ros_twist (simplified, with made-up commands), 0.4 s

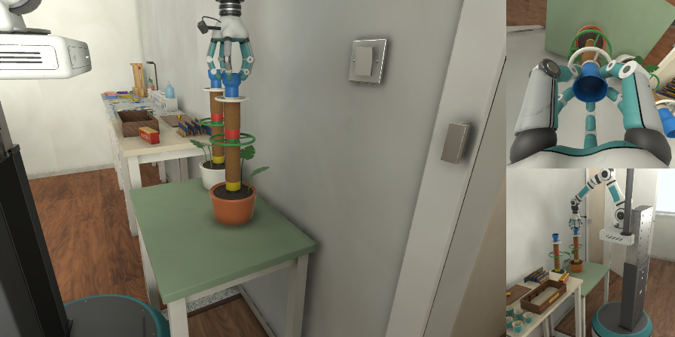R 539 41 461, 1 0 -100, 43 90 1, 54, tips 0 -35 146, 33 -10 146, 20 28 147, -20 28 147, -33 -11 147. Camera 289 -809 510, 33 87 -36, 94 -35 1

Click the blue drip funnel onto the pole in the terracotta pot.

twist: {linear: {x: 0.000, y: -0.001, z: 0.021}, angular: {x: 0.00, y: 0.00, z: 0.00}}
gripper: {position: 0.079}
thumb: {thumb_x: 0.000, thumb_y: -0.035, thumb_z: 0.000}
index: {index_x: 0.036, index_y: -0.014, index_z: 0.000}
middle: {middle_x: 0.022, middle_y: 0.030, middle_z: 0.001}
ring: {ring_x: -0.022, ring_y: 0.031, ring_z: 0.001}
little: {little_x: -0.036, little_y: -0.012, little_z: 0.000}
